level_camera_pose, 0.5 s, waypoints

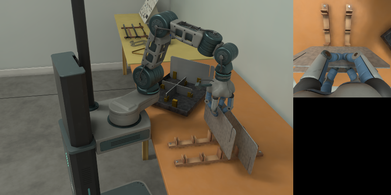R 298 665 998, 0 100 0, 56 0 83, 2, tips 0 -10 156, 10 0 157, 0 11 156, -11 0 156. Base. Camera 850, 0 51 86, 100 -1 0
R575666499500600500556500583002t500500500i500500500m500500500r500500500 B500500500

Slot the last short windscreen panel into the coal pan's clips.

R565654522500600500539500592000t500527481i461500466m500463469r537500469
